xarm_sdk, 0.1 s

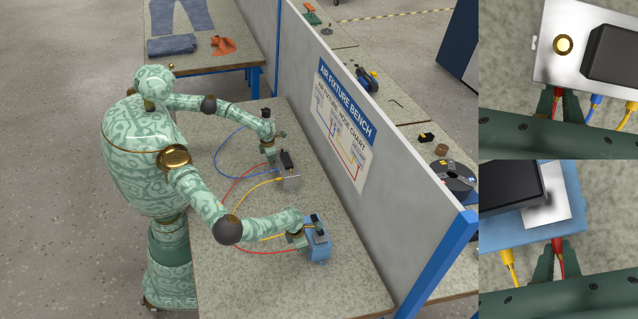R 393 -542 56, 29 -9 -95, -30 -96 0, 14. L 538 -64 55, 14 -4 -99, -29 -96 0, 15. Base. Camera -162 -1142 1281, 32 65 -69, 88 -46 -3
right.set_servo_cartesian([392.8, -541.8, 56.4, -180.0, -17.5, -17.2])
right.set_gripper_position(112)
left.set_servo_cartesian([537.8, -63.6, 55.0, 179.9, -8.3, -16.9])
left.set_gripper_position(112)
base.move(0.0, 0.0, 0.0)

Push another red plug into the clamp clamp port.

right.set_servo_cartesian([400.0, -543.6, 56.1, -180.0, -19.0, -17.1])
right.set_gripper_position(0)
left.set_servo_cartesian([546.0, -64.9, 53.8, 179.5, -9.4, -16.9])
left.set_gripper_position(0)
base.move(0.2, -0.1, 0.0)
